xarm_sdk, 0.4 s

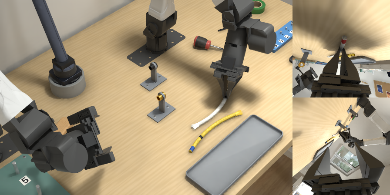R 275 -101 99, 0 95 -30, -71 22 67, 75. L 357 271 14, 19 -51 -84, 93 36 0, 8. Camera 906 -529 954, -52 48 -70, 70 71 -4
right.set_servo_cartesian([275.3, -101.1, 99.4, 114.5, 42.7, -163.1])
right.set_gripper_position(850)
left.set_servo_cartesian([356.5, 271.4, 14.4, -179.7, 32.7, 111.1])
left.set_gripper_position(88)

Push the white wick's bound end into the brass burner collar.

left.set_servo_cartesian([356.7, 245.3, 67.3, -180.5, 31.2, 106.8])
left.set_gripper_position(0)
